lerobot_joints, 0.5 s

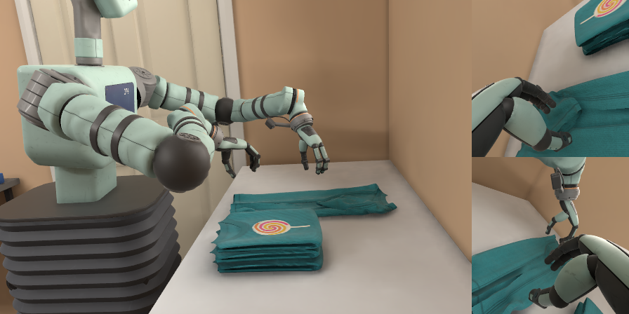R joints 67 40 -71 135 50 -100 119, 393 15 130, 15 24 -96, 92 33 23, 40, tips 13 13 104, 18 66 105, 3 66 105. L joints 63 40 -46 85 92 -74 11, 577 87 103, 0 0 -100, -55 83 0, 40, tips 13 -12 104, 17 -65 105, 3 -66 105. Torso joints 236. Base. Camera 479 -936 391, -10 97 -23, 99 8 -9
{"right_j1.pos": 67.2, "right_j2.pos": 39.6, "right_j3.pos": -71.1, "right_j4.pos": 134.7, "right_j5.pos": 50.0, "right_j6.pos": -99.7, "right_j7.pos": 118.6, "right_grip.pos": 50, "right_thumb_x.pos": 12.8, "right_thumb_y.pos": 12.7, "right_thumb_z.pos": 104.4, "right_index_x.pos": 18.1, "right_index_y.pos": 65.9, "right_index_z.pos": 105.1, "right_middle_x.pos": 3.3, "right_middle_y.pos": 65.6, "right_middle_z.pos": 105.2, "left_j1.pos": 62.8, "left_j2.pos": 40.5, "left_j3.pos": -45.8, "left_j4.pos": 85.0, "left_j5.pos": 92.1, "left_j6.pos": -73.7, "left_j7.pos": 10.7, "left_grip.pos": 50, "left_thumb_x.pos": 12.8, "left_thumb_y.pos": -12.4, "left_thumb_z.pos": 104.3, "left_index_x.pos": 17.4, "left_index_y.pos": -65.2, "left_index_z.pos": 105.2, "left_middle_x.pos": 3.4, "left_middle_y.pos": -65.7, "left_middle_z.pos": 105.3, "t1.pos": 236.3, "forward.pos": 0.0, "left.pos": 0.0, "turn_left.pos": 0.0}

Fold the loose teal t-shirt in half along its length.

{"right_j1.pos": 64.8, "right_j2.pos": 39.4, "right_j3.pos": -68.4, "right_j4.pos": 135.0, "right_j5.pos": 58.2, "right_j6.pos": -105.1, "right_j7.pos": 131.0, "right_grip.pos": 50, "right_thumb_x.pos": 12.8, "right_thumb_y.pos": 12.5, "right_thumb_z.pos": 104.4, "right_index_x.pos": 18.1, "right_index_y.pos": 65.7, "right_index_z.pos": 105.1, "right_middle_x.pos": 3.2, "right_middle_y.pos": 66.4, "right_middle_z.pos": 105.1, "left_j1.pos": 62.8, "left_j2.pos": 40.4, "left_j3.pos": -45.8, "left_j4.pos": 85.0, "left_j5.pos": 92.1, "left_j6.pos": -73.6, "left_j7.pos": 10.7, "left_grip.pos": 50, "left_thumb_x.pos": 12.7, "left_thumb_y.pos": -12.8, "left_thumb_z.pos": 104.2, "left_index_x.pos": 17.4, "left_index_y.pos": -64.5, "left_index_z.pos": 105.2, "left_middle_x.pos": 3.5, "left_middle_y.pos": -65.4, "left_middle_z.pos": 105.3, "t1.pos": 236.3, "forward.pos": 0.0, "left.pos": 0.1, "turn_left.pos": 0.0}
